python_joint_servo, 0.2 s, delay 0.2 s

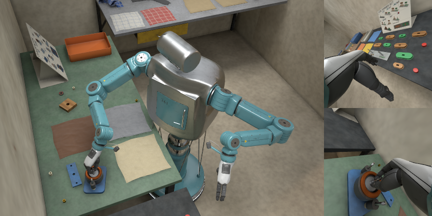R joints 70 32 -77 89 33 -73 69, 592 -162 101, 2 -1 -100, 99 -13 2, 0, tips 16 39 124, 17 60 125, 7 45 62. L joints 119 93 -101 131 64 -85 65, 400 430 282, 0 0 -100, -88 -47 0, 96, tips 15 12 123, 21 -106 124, 4 -106 125. Torso joints 343. Base. Camera 1127 581 1512, -57 -37 -73, -57 82 3
right.servo_j([1.224, 0.555, -1.348, 1.561, 0.574, -1.267, 1.203])
right.gripper.move(0.000)
right.move_thumb(0.016, 0.039, 0.124)
right.move_index(0.017, 0.060, 0.125)
right.move_middle(0.007, 0.045, 0.062)
left.servo_j([2.081, 1.621, -1.755, 2.283, 1.115, -1.480, 1.136])
left.gripper.move(0.096)
left.move_thumb(0.015, 0.012, 0.123)
left.move_index(0.021, -0.106, 0.124)
left.move_middle(0.004, -0.106, 0.125)
torso.move(0.343)
base.move(0.000, 0.000, 0.000)

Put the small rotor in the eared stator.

right.servo_j([1.222, 0.553, -1.349, 1.557, 0.574, -1.268, 1.203])
right.gripper.move(0.006)
right.move_thumb(0.016, 0.031, 0.124)
right.move_index(0.016, 0.066, 0.125)
right.move_middle(0.007, 0.045, 0.063)
